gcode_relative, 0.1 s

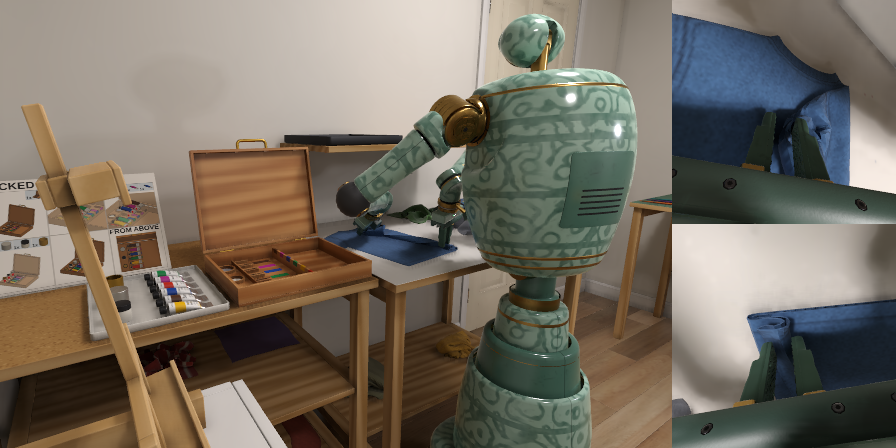R 302 95 31, 24 -10 -97, -41 89 -19, 18. L 548 287 27, 74 -2 -67, 35 -85 41, 19. Base. Camera -828 829 397, 93 -30 -23, -30 -95 0

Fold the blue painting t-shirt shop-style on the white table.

T1 G91 G1 X-0.8 Y3.7 Z-0.1 A1.4 B0.7 C0.0 S35.2
T2 G91 G1 X-1.3 Y2.5 Z1.2 A1.4 B0.7 C0.0 S35.0
